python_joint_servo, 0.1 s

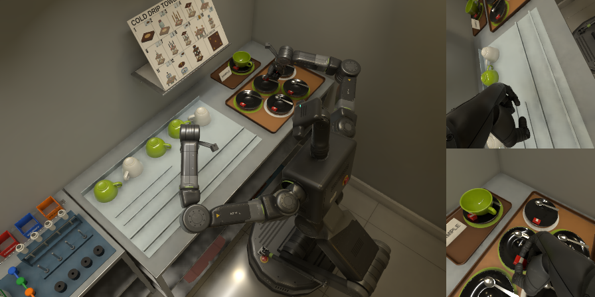R joints 127 67 -108 94 -98 81 -62, 576 -409 92, 30 46 -84, 16 -89 -43, 5, tips 18 31 107, 18 60 109, 6 43 69, -10 41 61, -22 40 55. L joints 118 56 -81 102 97 -96 -23, 494 286 157, 1 49 -87, -39 80 44, 13, tips 17 -27 107, 17 -67 108, 6 -43 74, -10 -40 66, -21 -39 60. Torso joints 149. Base. Camera -79 754 1284, 37 -45 -81, -77 -64 0
right.servo_j([2.215, 1.176, -1.876, 1.643, -1.711, 1.410, -1.088])
right.gripper.move(0.005)
right.move_thumb(0.018, 0.031, 0.107)
right.move_index(0.018, 0.060, 0.109)
right.move_middle(0.006, 0.043, 0.069)
right.move_ring(-0.010, 0.041, 0.061)
right.move_little(-0.022, 0.040, 0.055)
left.servo_j([2.060, 0.977, -1.411, 1.785, 1.687, -1.673, -0.399])
left.gripper.move(0.013)
left.move_thumb(0.017, -0.027, 0.107)
left.move_index(0.017, -0.067, 0.108)
left.move_middle(0.006, -0.043, 0.074)
left.move_ring(-0.010, -0.040, 0.066)
left.move_little(-0.021, -0.039, 0.060)
torso.move(0.149)
base.move(0.000, 0.000, 0.000)

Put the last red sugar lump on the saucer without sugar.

right.servo_j([2.185, 1.167, -1.882, 1.645, -1.725, 1.380, -1.068])
right.gripper.move(0.000)
right.move_thumb(0.018, 0.033, 0.105)
right.move_index(0.018, 0.056, 0.107)
left.servo_j([2.060, 0.977, -1.411, 1.784, 1.687, -1.672, -0.400])
left.move_thumb(0.017, -0.027, 0.106)
